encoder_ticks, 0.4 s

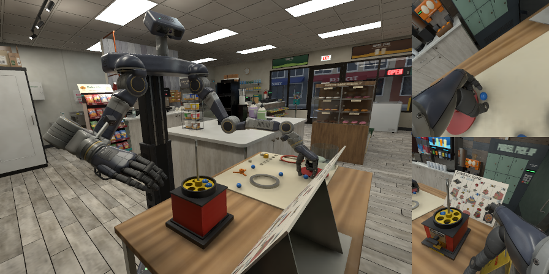R joints 91 39 -56 86 84 -77 -28, 455 -396 1091, 17 50 -85, 96 11 26, 96, tips 15 -33 110, 21 126 110, 4 127 112, -12 127 108, -30 122 87. L joints 15 44 -5 42 19 -51 -15, 677 282 931, -1 -11 -99, -100 0 0, 21, tips 15 -22 125, 15 -72 126, 6 -43 74, -10 -40 66, -21 -39 60. Torso joints 748. Base. Camera 895 -628 1314, -66 72 -22, 74 67 -4
3078,2493,1406,3026,3008,1167,1728,96,15,-33,110,21,126,110,4,127,112,-12,127,108,-30,122,87,2220,2550,1988,2524,2266,1465,1872,21,15,-22,125,15,-72,126,6,-43,74,-10,-40,66,-21,-39,60,748,0,0,2048

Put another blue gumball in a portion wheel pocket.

3078,2493,1406,3026,3008,1167,1728,96,15,-33,109,21,126,110,4,127,112,-12,127,108,-30,122,87,2218,2549,1989,2513,2268,1478,1868,18,15,-25,125,15,-69,126,6,-43,74,-10,-40,66,-21,-39,59,748,0,0,2048
